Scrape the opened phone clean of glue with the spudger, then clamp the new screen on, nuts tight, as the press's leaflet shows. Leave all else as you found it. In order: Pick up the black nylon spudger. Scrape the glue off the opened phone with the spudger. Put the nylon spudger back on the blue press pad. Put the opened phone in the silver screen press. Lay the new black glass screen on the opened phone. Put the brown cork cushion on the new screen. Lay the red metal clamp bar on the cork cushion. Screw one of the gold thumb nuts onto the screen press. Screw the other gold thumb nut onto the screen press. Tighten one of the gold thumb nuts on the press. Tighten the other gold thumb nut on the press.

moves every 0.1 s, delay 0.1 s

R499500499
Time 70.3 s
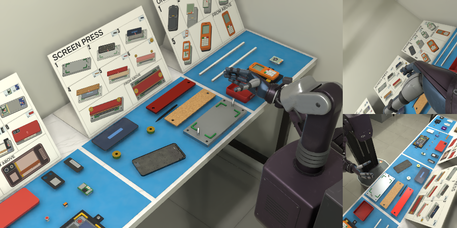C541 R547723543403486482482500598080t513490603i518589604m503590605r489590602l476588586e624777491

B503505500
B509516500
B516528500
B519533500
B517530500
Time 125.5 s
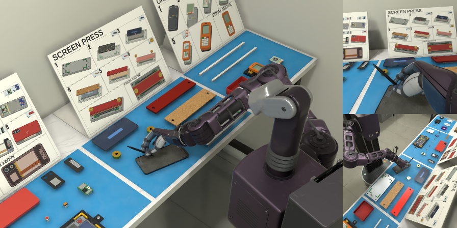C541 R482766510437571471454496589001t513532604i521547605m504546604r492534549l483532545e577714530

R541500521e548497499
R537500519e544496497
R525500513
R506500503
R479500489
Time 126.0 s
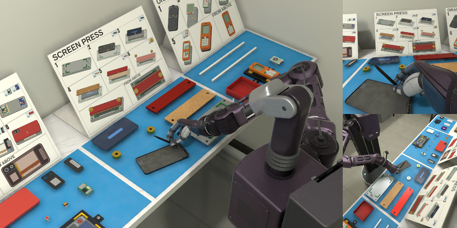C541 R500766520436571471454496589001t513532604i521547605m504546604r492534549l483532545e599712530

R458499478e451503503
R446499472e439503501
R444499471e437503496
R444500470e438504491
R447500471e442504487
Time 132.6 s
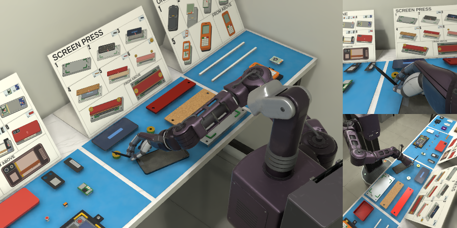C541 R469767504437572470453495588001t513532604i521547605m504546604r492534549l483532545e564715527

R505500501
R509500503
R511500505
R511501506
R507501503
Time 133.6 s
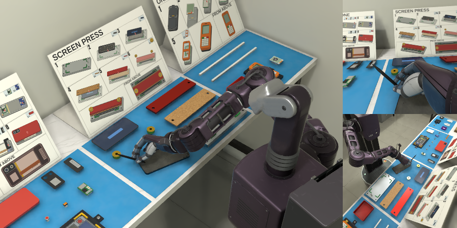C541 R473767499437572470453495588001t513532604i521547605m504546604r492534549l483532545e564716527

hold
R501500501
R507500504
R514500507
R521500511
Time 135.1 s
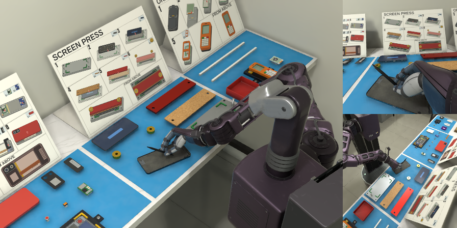C541 R496766509437572470453495588001t513532604i521547605m504546604r492534549l483532545e591714531

R499500499
hold
hold
R494500509
R489499517
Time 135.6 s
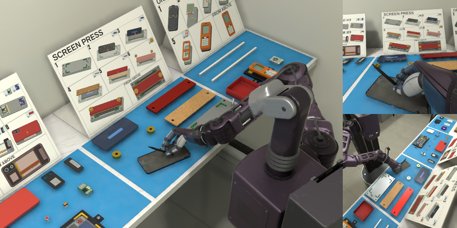C541 R496767509437572470453495588001t513532604i521547605m504546604r492534549l483532545e591714531

R491499514500500501500
R497500504
R504500501
R509500503
R511500505e512497499
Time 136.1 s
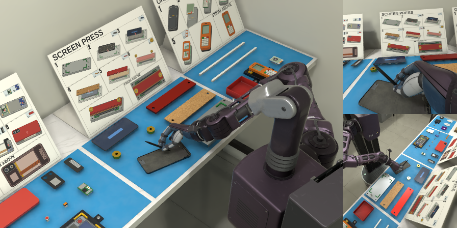C541 R494766514436571470453495588001t513532604i521547605m504546604r492534549l483532545e591714530

R511500505
R507500503
hold
hold
hold
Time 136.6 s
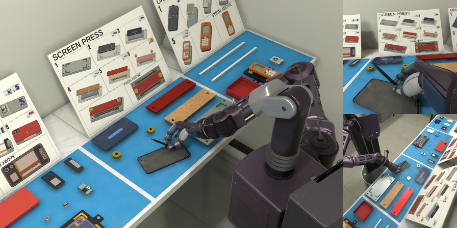C541 R498766516436571470453495588001t513532604i521547605m504546604r492534549l483532545e596713530

hold
R499497499
R499495496500500499500
R503495479500496499500
R507498462500492500500
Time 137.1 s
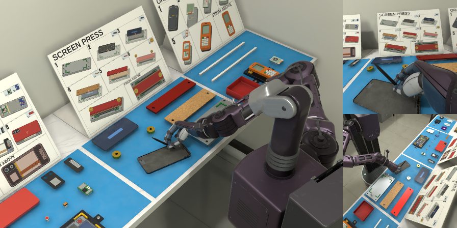C541 R498766516437571470453495588001t513532604i521547605m504546604r492534549l483532545e595712530

R506501468500493500500e500505500
R503503485500496500500e499501500
R500504496
R501503498
R505502499
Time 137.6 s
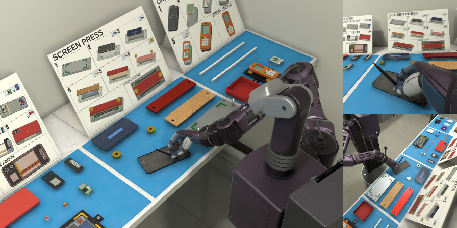C541 R500766505440572465446495584001t513532604i521547605m504546604r492534549l483532545e595713530

R509501501
R511501504
R512500506
R512500506
R512500506
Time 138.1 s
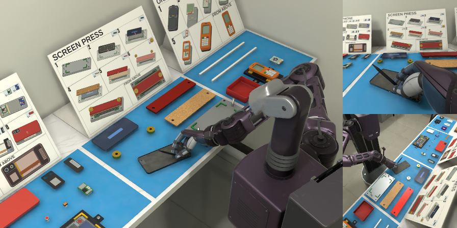C541 R504767507440572465446496584001t513532604i521547605m504546604r492534549l483532545e600714530

R510500504
R507500504
R503500505
R501500506
R500500504
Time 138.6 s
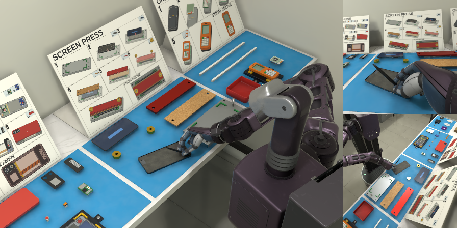C541 R509766509440572465446496584001t513532604i521547605m504546604r492534549l483532545e606713528

R497500499
R482500488e476501505
R468500479e459502508
R473500483e465502505
R489500492
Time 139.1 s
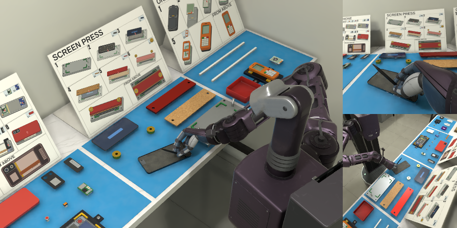C541 R503766507440572465446496584001t513532604i521547605m504546604r492534549l483532545e598713530

hold
R503499500
R505500500
R508500500
R511501502
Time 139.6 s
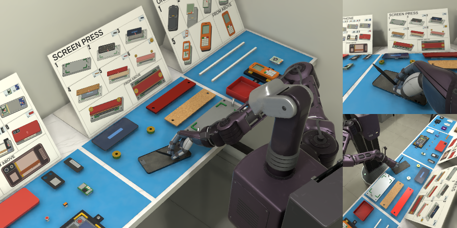C541 R501766505440572465446496584001t513532604i521547605m504546604r492534549l483532545e596714530

R513500505
R513500506
R512500506
R510501505
R508500505
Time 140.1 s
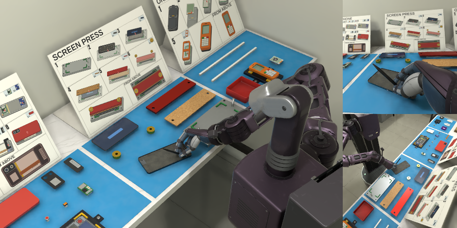C541 R507766508440572465446496584001t513532604i521547605m504546604r492534549l483532545e604714529

R504500506
R500500507
R499500505
R499500502
hold
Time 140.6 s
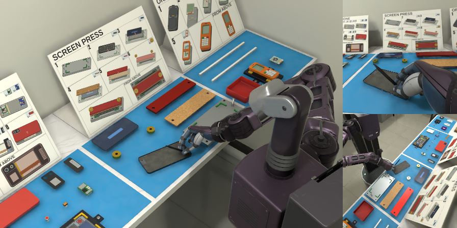C541 R509766511440572465446496584001t513532604i521547605m504546604r492534549l483532545e607713528

hold
hold
R496497497501499501500
R493495495501497501500e494496502
R494496494501488501500
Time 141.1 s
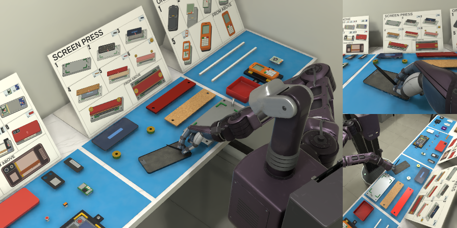C541 R508766510440571465445495583001t513532604i521547605m504546604r492534549l483532545e607713528

R498498495501478500500
R502499497500472500500
R503499497500470501500
R503499498500470501500
R503499497500470500500
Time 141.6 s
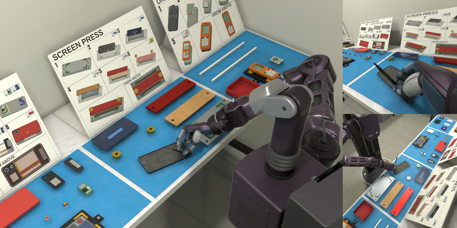C541 R509765508457571444417493555001t513532604i521547605m504546604r492534549l483532545e605706528

R503499498500470499500e474482502
R503500498500470499500
R504500498500471499500
R503499498500471500500e475507503
R503499498500470500500e477514503
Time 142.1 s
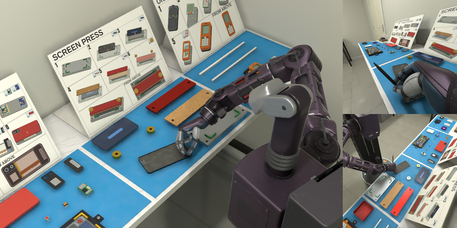C541 R511765507490572431401494508001t513532604i521547605m504546604r492534549l483532545e593698529

R503500499500472500500e478519503
R502502499500482499500
R501503499e495510501
R502503497500499500500e503508501
R503503496e505508501
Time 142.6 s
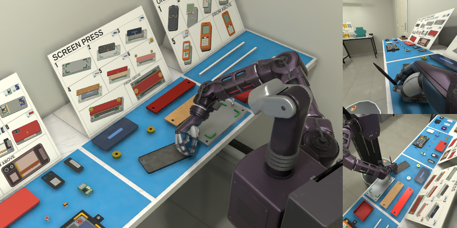C541 R513766507512571431403494477001t513532604i521547605m504546604r492534549l483532545e585704530

R502502498e505503500
R502501501e503502500
R501499503e502500500
R499500504
R495500508
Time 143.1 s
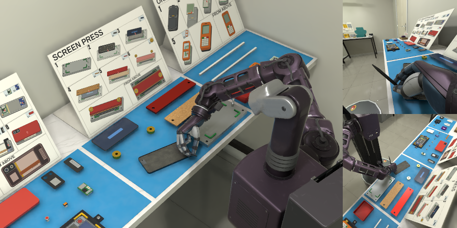C541 R514766508512571431403494477001t513532604i521547605m504546604r492534549l483532545e587706530

R491501514
R489500518
R488500519
R488500518
R489500518
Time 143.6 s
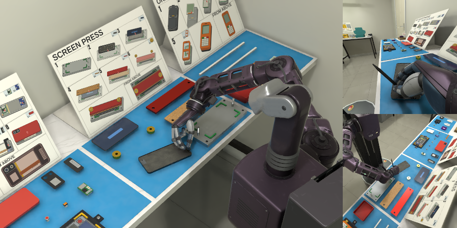C541 R510767516512571431403494477001t513532604i521547605m504546604r492534549l483532545e581708530

R492500513
R495500506
R495500501
R494500500
R495500499
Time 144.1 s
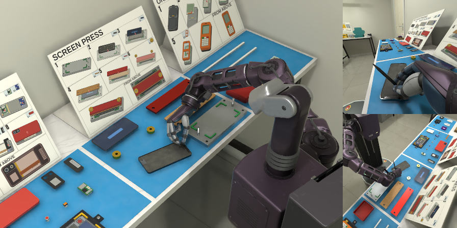C541 R506767520512571431403494477001t513532604i521547605m504546604r492534549l483532545e576710530

hold
hold
hold
hold
R509498485500498501500
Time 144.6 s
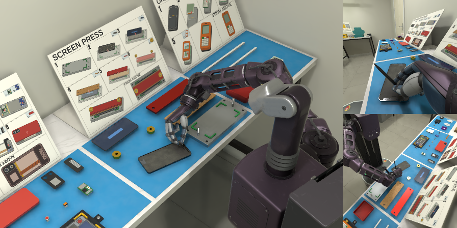C541 R506767520512571431403494477001t514532604i521547605m504545604r492534549l483532545e575711530

R518498471499496502500
R523498462
R521500463
R513500476
R505500490500500501500
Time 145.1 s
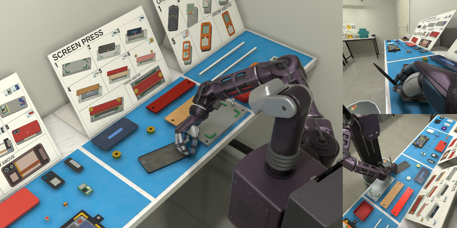C541 R514766507513571431404492473001t514532604i521547605m504545604r492534549l483532545e585708530

R500500499
hold
R501500501
R503500502
R502500503
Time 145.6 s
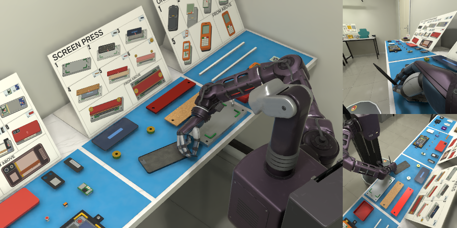C541 R515766506512571431404491474001t514532604i521547605m504545604r492534549l483532545e587707530

R500500504
R495500509
R491500515
R488500518
R488500518
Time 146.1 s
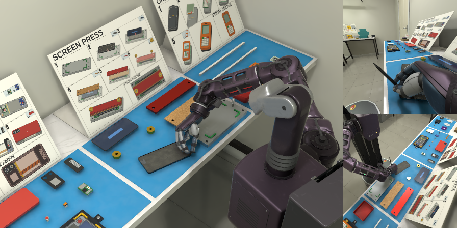C541 R513766511512571431404491473001t514532604i521547605m504545604r492534549l483532545e585708530

R488500518
R489500518
R491500513
R494500507
R494500501
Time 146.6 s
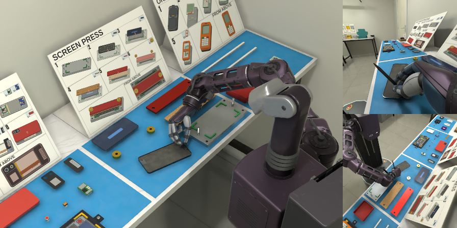C541 R508767520512571431404491473001t514532604i521547605m504545604r492534549l483532545e577711530

R493500498
hold
hold
R499499499
hold
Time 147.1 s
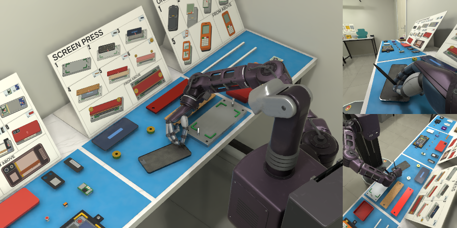C541 R506767520512571431404491474001t514532604i521547605m504545604r492534549l483532545e575712530

hold
hold
R490492500503505509500
R480485501506511517500
R476482503508516521500
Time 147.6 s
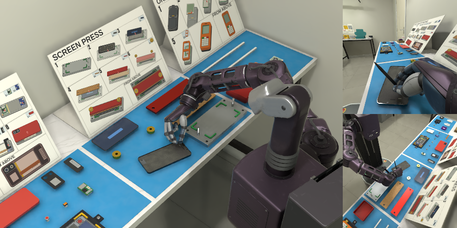C541 R503765520504573432404485477001t513532604i521547605m504546604r492534549l483532545e576712530

R478484503508517519500
R479487505508518516500
R480488506509518514500
R482490506509519511500
R485492506509519508500
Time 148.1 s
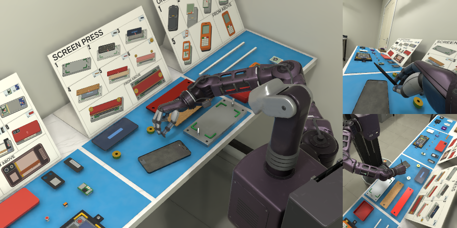C541 R491758524465578448409459501001t513532604i521547605m504546604r492534549l483532545e586712531

R488494507509519504500
R489495508510518501500
R491497507510518498500
R493498506509517495500
R496500506509516492500
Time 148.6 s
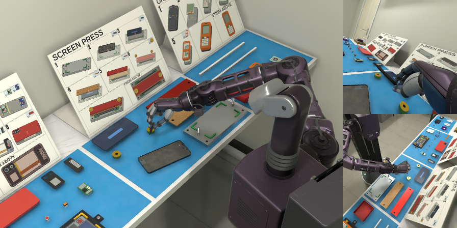C541 R485756529450583475414454522001t513532604i521547605m504546604r492534549l483532545e589708530

R498502506509515489500
R500504504509514486500
R503505503508513483500
R506506502508512480500e459449475
R508505503508510478500e462458474
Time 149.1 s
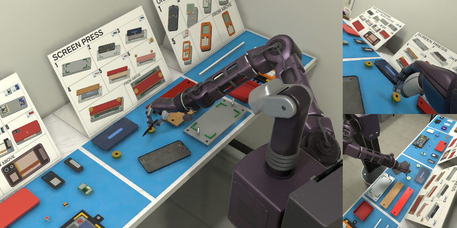C541 R485759532466594498413469538001t513532604i521547605m504546604r492534549l483532545e577688526

R510505501507508476500e469471477
R512506499505506474500e474481481
R512506495503504475500e477487484
R511504494502502477500e480491487
R509503494502501482500e486496492
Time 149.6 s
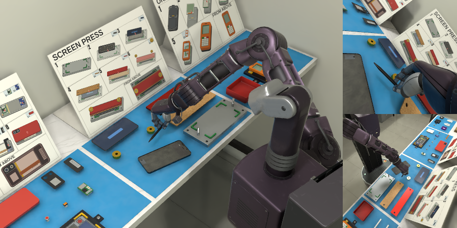C541 R492762533506599509411501546001t513532604i521547605m504546604r492534549l483532545e562674516

R506501495501500488500e492500496
R503501497500500494500e498503501
R501500498500500497500
hold
Re502503502
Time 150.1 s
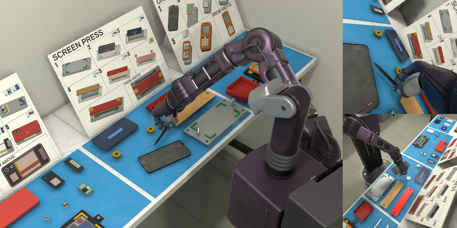C541 R496762532522597510413515547001t513532604i521547605m504546604r492534549l483532545e559674514

hold
hold
hold
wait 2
R505499492490493503500e525514518
R510499484480487506500e547531532
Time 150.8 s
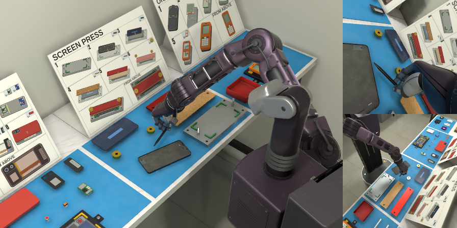C541 R495763532522597510413515547001t513532604i521547605m504546604r492534549l483532545e559674515

R514499482475484508500e556547536
R514499482474483509500e549551528
R513499481474483509500
R512500480474483509500
R512500480474483509500
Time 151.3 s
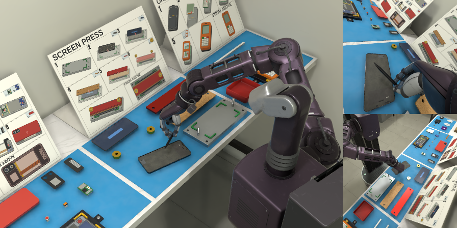C541 R501762523511597477403516517001t513532604i521547605m504546604r492534549l483532545e581694528

R512501481473483509500
R512501481473482509500
R511502481474483508500
R509503483477485507500
R506504486482489506500
